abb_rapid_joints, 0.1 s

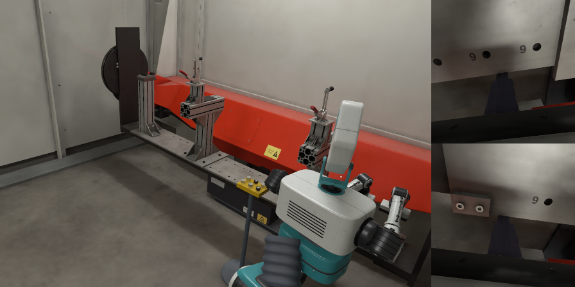R joints 52 -9 -16 62 5 -98 10, 642 -74 16, 29 6 -95, -17 99 1, 0. L joints 48 -12 -15 69 -6 -104 27, 615 90 13, 27 6 -96, -17 99 1, 0. Torso joints 38. Base. Camera -982 -521 1043, 59 69 -41, 78 -62 7
T_ROB_R: MoveAbsJ [52.2,-9.3,-15.9,62.4,5.3,-97.6,10.1], vmax, fine, tool0;
T_ROB_R: g_MoveTo 0.0;
T_ROB_L: MoveAbsJ [47.8,-12.5,-14.7,69.0,-5.8,-103.9,26.8], vmax, fine, tool0;
T_ROB_L: g_MoveTo 0.0;
Set_torso [38.2];
Set_base [0.0,0.0,0.0];

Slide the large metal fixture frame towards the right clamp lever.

T_ROB_R: MoveAbsJ [51.3,-8.8,-16.0,62.4,5.5,-101.2,9.7], vmax, fine, tool0;
T_ROB_L: MoveAbsJ [46.7,-13.4,-14.6,68.9,-4.5,-105.9,27.1], vmax, fine, tool0;
Set_torso [37.3];
Set_base [-0.1,0.0,0.0];
